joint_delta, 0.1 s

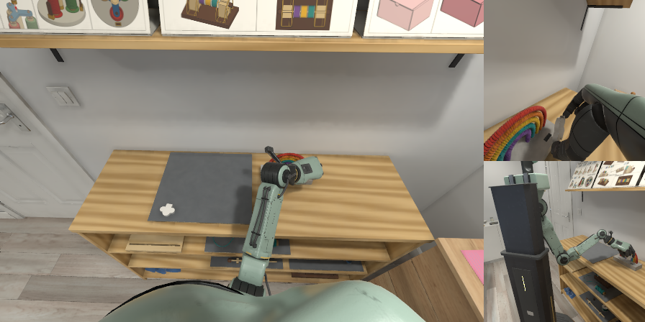R joints 57 13 107 -33 -74 61, 342 -572 113, 24 -39 -89, -45 -86 25, 36, tips 18 18 148, 20 91 150, 8 54 76, -13 52 67. Torso joints 632. Base. Head -40 49. Camera 90 -50 789, 50 -41 -76, -64 -77 0

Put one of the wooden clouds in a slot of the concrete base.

R484527447451465622485t501509499i500491499m500500500r500500500 B500500500
